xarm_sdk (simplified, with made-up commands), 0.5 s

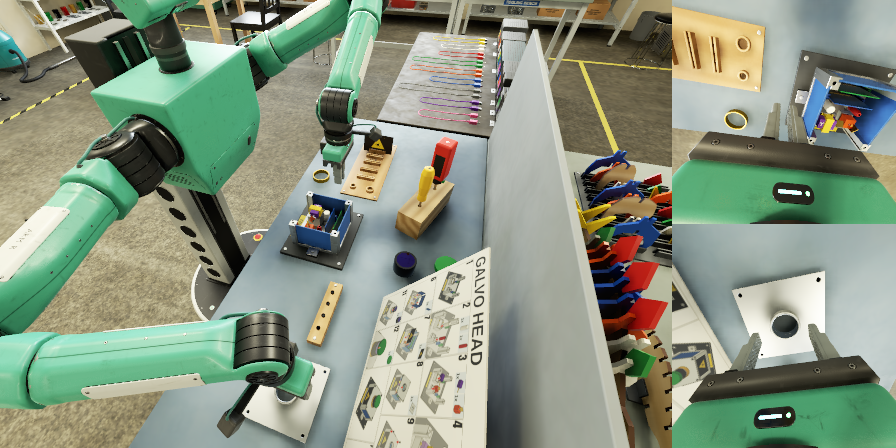R 516 -484 47, 0 1 -100, -100 0 0, 70. L 445 27 114, 0 -1 -100, 0 -100 1, 12. Base. Camera 669 -586 666, -24 61 -75, 94 33 -3
right.set_servo_cartesian([516.2, -484.3, 47.3, -179.9, 0.4, -90.2])
right.set_gripper_position(541)
left.set_servo_cartesian([445.1, 27.4, 113.5, 179.7, 0.1, 0.0])
left.set_gripper_position(92)
base.move(0.0, 0.0, 0.0)

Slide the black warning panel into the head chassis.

right.set_servo_cartesian([516.3, -484.0, 47.7, -179.9, 0.4, -90.2])
left.set_servo_cartesian([462.7, 148.4, 113.7, 180.1, 0.2, 0.0])
left.set_gripper_position(154)
base.move(0.0, 0.1, 0.0)
